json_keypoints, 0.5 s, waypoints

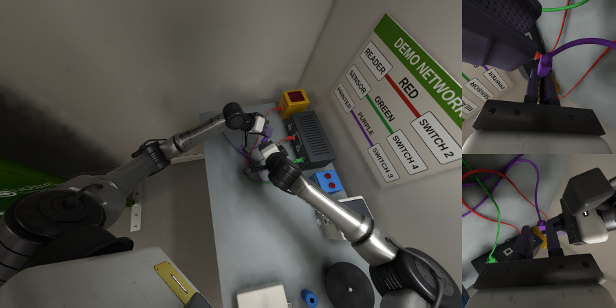R 517 126 133, 52 60 -61, 0 71 71, 25. L 587 163 122, 51 -61 -61, 0 71 -71, 7. Base. Head 40 65. Camera 207 39 708, 32 27 -91, 64 -77 0
{"right": {"points": [455.1, 53.9, 205.7, 517.0, 110.6, 116.9, 517.1, 142.3, 148.6]}, "left": {"points": [525.0, 236.0, 194.9, 586.6, 172.6, 112.6, 586.6, 153.7, 131.5]}, "base": [0.0, 0.0, 0.000], "head": [0.698, 1.133]}

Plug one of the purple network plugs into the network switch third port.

{"right": {"points": [473.8, 76.8, 180.1, 536.1, 133.9, 92.0, 536.1, 165.5, 123.9]}, "left": {"points": [524.0, 233.2, 192.3, 585.5, 167.3, 112.4, 585.4, 153.2, 126.6]}, "head": [0.697, 1.133]}
